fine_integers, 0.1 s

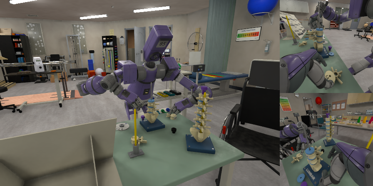R 401 -224 152, -25 52 -82, 91 42 -1, 27, tips 17 17 106, 16 76 108, 6 43 74, -10 40 66. L 393 49 58, -57 -3 -82, -6 100 0, 33, tips 15 -13 124, 15 -80 126, 6 -43 74, -10 -40 66. Base. Camera 1179 -527 473, -89 36 -28, 38 92 -2
40068,-22388,15153,-13922,-21831,-4298,2721,1656,1735,10642,1624,7573,10763,620,4338,7403,-1023,4011,6624,39316,4918,5794,776,-25275,223,3332,1499,-1331,12420,1504,-8000,12571,629,-4325,7375,-1025,-4044,6559,0,0,0

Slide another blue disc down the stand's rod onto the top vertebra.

40062,-22381,15160,-13923,-21833,-4298,2756,1647,1710,10630,1579,7641,10761,621,4342,7385,-1023,4011,6635,38107,4859,3794,828,-25264,200,3365,1511,-1333,12420,1508,-7937,12574,631,-4392,7314,-1027,-4022,6541,0,2,0
